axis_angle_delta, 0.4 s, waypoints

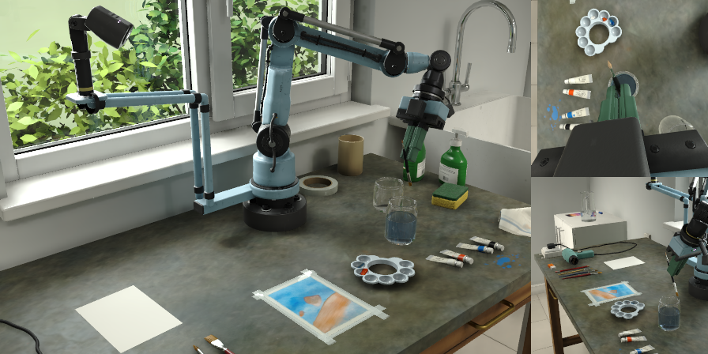R 271 161 200, 9 -49 -87, -98 -18 0, 5. Camera 1047 -846 637, -73 57 -36, 62 78 -2

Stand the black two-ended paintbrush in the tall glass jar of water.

position: 0.1 -0.7 -0.4; rotation: -1.00 0.03 0.02 1.3; gripper: 0.0
